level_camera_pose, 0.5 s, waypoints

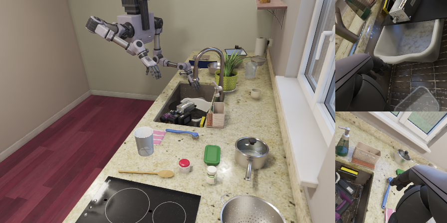R -137 576 1520, 0 100 0, 80 0 -61, 96, tips 15 -12 123, 26 105 124, 5 106 125, -16 106 122, -40 102 103. L 199 939 2066, 18 98 13, -35 -6 93, 96, tips 12 16 121, 27 -114 121, 5 -117 124, -17 -115 119, -40 -105 101. Base. Camera 1836, -3 50 86, 100 6 0
R466644630500600500580500439096t500500500i500500500m500500500r500500500l500500500 L550735767518598513465494593096t500500500i500500500m500500500r500500500l500500500 B500500500

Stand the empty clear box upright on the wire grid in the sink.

L547723768517598513465494593096t500500499i500499500m500501500
